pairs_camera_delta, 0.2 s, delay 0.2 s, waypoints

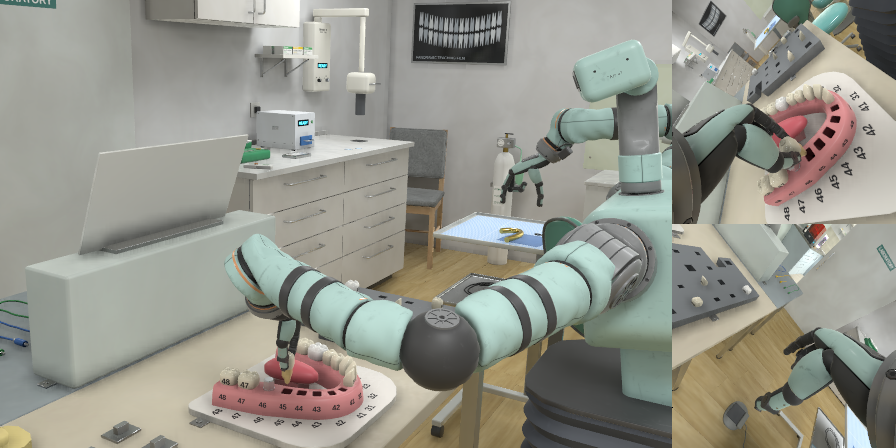R 427 -54 1634, -1 97 23, -91 -10 40, 48, tips 13 -2 104, 13 80 105, 5 37 62. L -76 210 1097, -2 97 23, -23 22 -95, 9, tips 13 -25 104, 13 -55 105, 6 -37 53. Base. Camera 556, 2 -97 -23

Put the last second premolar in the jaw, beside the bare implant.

R: position x=+1 y=+0 z=+1 grip=-1 thumb thumb_x=+0 thumb_y=+0 thumb_z=+0 index index_x=+0 index_y=+0 index_z=+0 middle middle_x=+0 middle_y=+0 middle_z=-1 | L: position x=+0 y=+2 z=+2 rotation rx=-0.3 ry=-0.1 rz=+0.0 grip=-9 thumb thumb_x=+1 thumb_y=-13 thumb_z=-4 index index_x=+2 index_y=+14 index_z=-4 middle middle_x=+0 middle_y=+0 middle_z=+0 | base forward=+0 left=-1 turn_left=+0.0
